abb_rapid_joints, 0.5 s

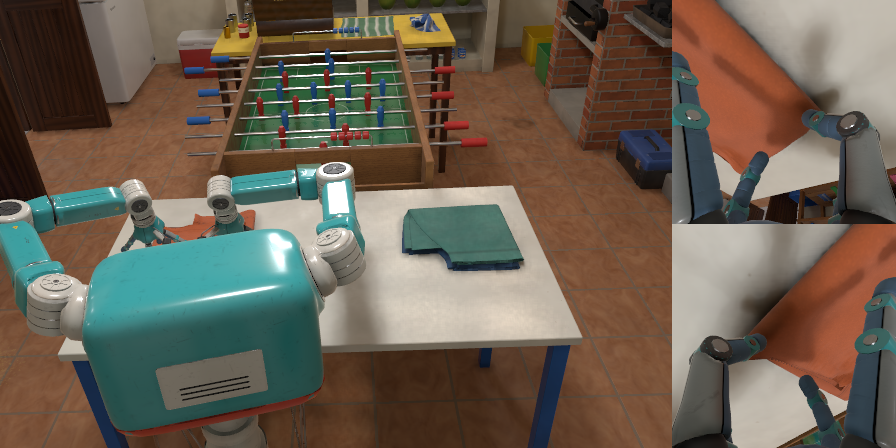R joints 86 34 -74 100 71 -89 94, 488 -66 63, 28 -5 -96, 94 -17 29, 47, tips 0 -30 123, 92 0 112, 0 30 123, -95 0 110. L joints 89 49 -82 100 -101 72 -118, 528 144 63, 27 -5 -96, -95 18 -27, 48, tips 0 31 123, 94 0 110, 0 -31 123, -91 0 113. Torso joints 359. Base. Camera -931 -96 1055, 81 -15 -56, -21 -98 -5
T_ROB_R: MoveAbsJ [86.2,33.6,-73.5,100.2,70.7,-89.3,94.1], vmax, fine, tool0;
T_ROB_R: g_MoveTo 47.1;
T_ROB_R: Set_thumb [0.0,-30.4,123.3];
T_ROB_R: Set_index [92.3,0.0,111.9];
T_ROB_R: Set_middle [0.0,30.2,122.8];
T_ROB_R: Set_ring [-94.6,0.0,110.0];
T_ROB_L: MoveAbsJ [89.3,48.8,-82.0,100.2,-100.6,72.4,-118.3], vmax, fine, tool0;
T_ROB_L: g_MoveTo 48.2;
T_ROB_L: Set_thumb [0.0,30.8,123.0];
T_ROB_L: Set_index [94.5,0.0,110.2];
T_ROB_L: Set_middle [0.0,-30.8,122.8];
T_ROB_L: Set_ring [-91.2,0.0,112.8];
Set_torso [358.6];
Set_base [0.0,0.0,0.0];

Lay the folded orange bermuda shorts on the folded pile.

T_ROB_R: MoveAbsJ [84.4,32.1,-74.9,99.6,68.4,-88.0,94.9], vmax, fine, tool0;
T_ROB_R: g_MoveTo 47.2;
T_ROB_R: Set_thumb [0.0,-30.6,123.4];
T_ROB_R: Set_index [96.1,0.0,108.1];
T_ROB_R: Set_middle [0.0,30.5,122.9];
T_ROB_R: Set_ring [-96.7,0.0,108.0];
T_ROB_L: MoveAbsJ [87.2,48.3,-83.1,100.5,-103.0,70.8,-117.3], vmax, fine, tool0;
T_ROB_L: g_MoveTo 48.7;
T_ROB_L: Set_thumb [0.0,31.0,123.1];
T_ROB_L: Set_index [96.5,0.0,108.2];
T_ROB_L: Set_middle [0.0,-31.1,122.9];
T_ROB_L: Set_ring [-94.9,0.0,109.5];
Set_base [-0.1,0.0,0.0];
